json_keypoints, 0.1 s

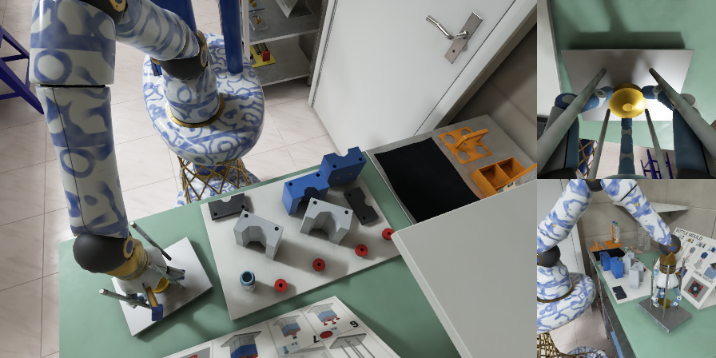R 485 -187 876, 0 0 -100, -29 -96 0, 46, tips 0 -29 146, 27 16 146, -28 17 146. Base. Camera 671 -16 1535, -46 19 -87, 33 94 3
{"arm": {"points": [484.6, -186.6, 995.6, 494.5, -154.9, 875.6, 474.9, -218.3, 875.6], "thumb": [0.0, -29.3, 145.7], "index": [27.1, 16.5, 145.9], "middle": [-28.0, 16.7, 146.1]}, "base": [0.0, 0.0, 0.000]}

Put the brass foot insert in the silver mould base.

{"arm": {"points": [485.7, -186.5, 989.4, 493.2, -161.7, 869.4, 478.4, -211.3, 869.4], "thumb": [0.0, 0.7, 131.1], "index": [-11.2, -5.4, 121.9], "middle": [10.8, -5.5, 120.2]}, "base": [0.1, 0.1, 0.000]}
